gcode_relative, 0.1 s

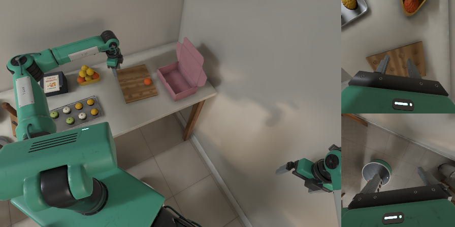R 448 -529 1123, 0 0 -100, 0 -100 0, 110. L 619 426 955, 1 0 -100, 91 42 1, 51. Base. Camera 79 -161 1785, 48 19 -86, 50 -86 9

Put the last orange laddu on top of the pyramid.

T2 G91 G1 X10.6 Y-19.1 Z-1.3
